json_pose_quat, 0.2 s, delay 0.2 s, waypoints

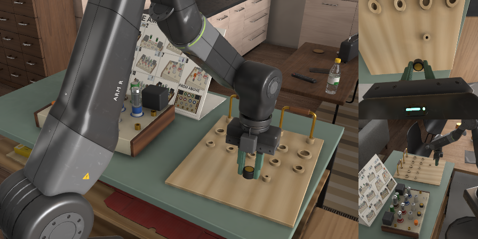R 457 243 70, 0 -1 -100, 85 -53 1, 27. Base. Camera 233 -451 610, 7 87 -49, 100 -8 1
{"arm": {"position": [0.457, 0.243, 0.070], "rotation": [0.005, 0.873, 0.487, -0.002], "gripper": 0.027}, "base": [0.000, 0.000, 0.000]}

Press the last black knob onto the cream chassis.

{"arm": {"position": [0.415, 0.271, 0.080], "rotation": [0.001, 0.874, 0.486, 0.000], "gripper": 0.000}}
